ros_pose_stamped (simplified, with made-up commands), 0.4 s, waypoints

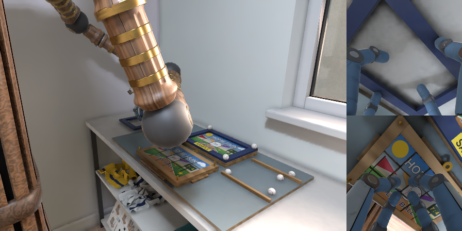R 468 39 73, 0 0 -100, 3 -100 0, 26, tips 0 -23 179, 24 0 179, 0 23 179, -24 0 180. L 634 504 33, 0 0 -100, 0 100 0, 161, tips 0 89 178, 53 0 177, 0 -91 179, -53 0 177. Base. Camera -50 -713 488, 55 78 -31, 82 -58 0
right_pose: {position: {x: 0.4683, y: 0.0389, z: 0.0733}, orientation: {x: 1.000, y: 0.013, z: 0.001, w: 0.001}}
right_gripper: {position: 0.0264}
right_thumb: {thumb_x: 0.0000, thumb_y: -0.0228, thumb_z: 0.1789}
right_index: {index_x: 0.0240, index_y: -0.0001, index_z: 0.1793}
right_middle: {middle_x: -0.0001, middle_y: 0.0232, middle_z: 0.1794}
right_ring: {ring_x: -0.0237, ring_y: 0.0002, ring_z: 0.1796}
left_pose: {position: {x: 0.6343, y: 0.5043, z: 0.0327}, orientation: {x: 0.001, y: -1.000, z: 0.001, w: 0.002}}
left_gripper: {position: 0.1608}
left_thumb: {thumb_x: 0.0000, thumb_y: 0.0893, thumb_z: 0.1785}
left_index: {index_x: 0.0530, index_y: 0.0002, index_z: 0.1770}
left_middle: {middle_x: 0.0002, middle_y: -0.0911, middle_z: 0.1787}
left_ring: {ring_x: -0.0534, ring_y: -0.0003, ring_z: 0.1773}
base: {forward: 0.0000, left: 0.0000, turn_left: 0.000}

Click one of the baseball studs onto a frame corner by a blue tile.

right_pose: {position: {x: 0.5164, y: -0.0318, z: 0.1033}, orientation: {x: 0.980, y: 0.197, z: -0.006, w: -0.002}}
right_gripper: {position: 0.0138}
right_thumb: {thumb_x: 0.0000, thumb_y: -0.0171, thumb_z: 0.1773}
right_index: {index_x: 0.0156, index_y: -0.0001, index_z: 0.1764}
right_middle: {middle_x: -0.0001, middle_y: 0.0154, middle_z: 0.1765}
right_ring: {ring_x: -0.0154, ring_y: 0.0002, ring_z: 0.1766}
left_pose: {position: {x: 0.6160, y: 0.4438, z: 0.0827}, orientation: {x: 0.110, y: -0.994, z: 0.001, w: 0.001}}
left_gripper: {position: 0.1462}
left_thumb: {thumb_x: 0.0000, thumb_y: 0.0695, thumb_z: 0.1797}
left_index: {index_x: 0.0525, index_y: 0.0002, index_z: 0.1769}
left_middle: {middle_x: 0.0003, middle_y: -0.0599, middle_z: 0.1787}
left_ring: {ring_x: -0.0527, ring_y: -0.0003, ring_z: 0.1769}
base: {forward: -0.0004, left: -0.0003, turn_left: 0.000}
